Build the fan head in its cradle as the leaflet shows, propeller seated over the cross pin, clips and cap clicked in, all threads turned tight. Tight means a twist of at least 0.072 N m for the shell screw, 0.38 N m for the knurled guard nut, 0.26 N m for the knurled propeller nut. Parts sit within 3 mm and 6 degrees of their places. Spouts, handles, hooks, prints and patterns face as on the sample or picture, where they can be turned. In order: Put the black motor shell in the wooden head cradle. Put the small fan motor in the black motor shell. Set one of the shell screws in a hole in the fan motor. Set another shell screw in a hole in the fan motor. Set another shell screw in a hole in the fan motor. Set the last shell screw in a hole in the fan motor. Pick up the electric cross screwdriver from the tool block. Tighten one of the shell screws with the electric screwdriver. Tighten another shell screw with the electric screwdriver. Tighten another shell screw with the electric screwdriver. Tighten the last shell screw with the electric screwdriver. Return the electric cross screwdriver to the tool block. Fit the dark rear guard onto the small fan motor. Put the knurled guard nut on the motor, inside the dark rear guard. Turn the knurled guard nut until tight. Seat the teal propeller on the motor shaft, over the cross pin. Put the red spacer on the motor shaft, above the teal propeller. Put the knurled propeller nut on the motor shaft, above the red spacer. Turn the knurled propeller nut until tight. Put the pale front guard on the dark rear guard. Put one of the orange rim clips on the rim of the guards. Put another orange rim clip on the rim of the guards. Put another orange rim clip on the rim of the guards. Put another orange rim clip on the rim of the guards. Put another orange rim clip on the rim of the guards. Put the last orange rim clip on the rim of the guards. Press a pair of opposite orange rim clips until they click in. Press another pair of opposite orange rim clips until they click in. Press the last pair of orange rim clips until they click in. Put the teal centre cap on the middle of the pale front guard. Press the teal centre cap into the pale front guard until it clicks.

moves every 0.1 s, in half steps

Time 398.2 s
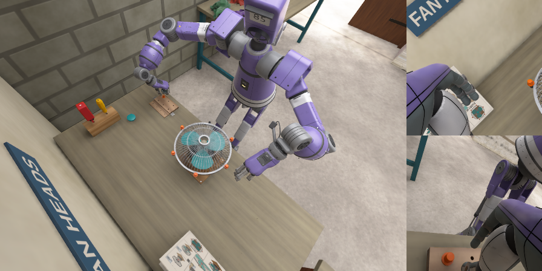C559 R453743468500600500597500526013t515527624i515567626m506544574r490540566e466660509 L552670311491599495585511551064t515493624i524414625m507413625r490460566e635669343

R494522527502486500500
hold
hold
hold
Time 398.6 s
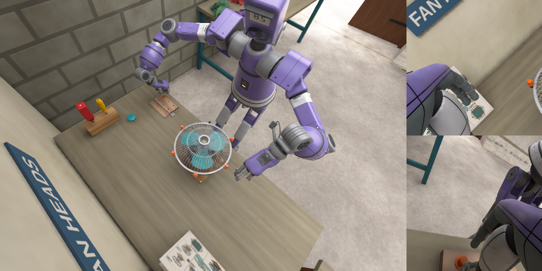C559 R452746473500600500594500534013t515527624i515567626m506544574r490540566e467661509 L552670311491599495585511551064t515493624i524414625m507413625r490460566e635669343

R500514498
R498528498
R498534498
R500526498
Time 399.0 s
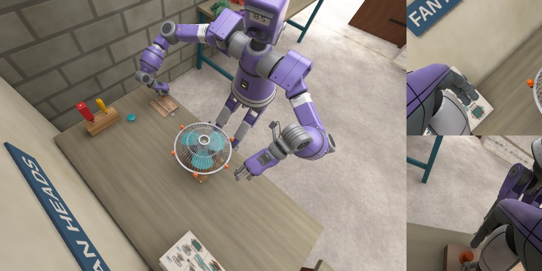C559 R451751472500600500594500534013t515527624i515567626m506544574r490540566e466663507 L552670311491599495585511551064t515493624i524414625m507413625r490460566e635669343

R500514500
R500506500
hold
Rt500502500i500496500
Rt500504500i500494500
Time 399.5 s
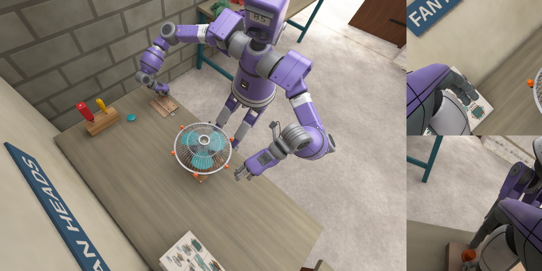C559 R451753472500600500594500534012t515528624i515566626m506544574r490540566e466664506 L552670311491599495585511551064t515493624i524414625m507413625r490460566e635669343

Rt500504500
Rt500504500i501492499
Rt500503500i501493499
Rt500503500i501494500
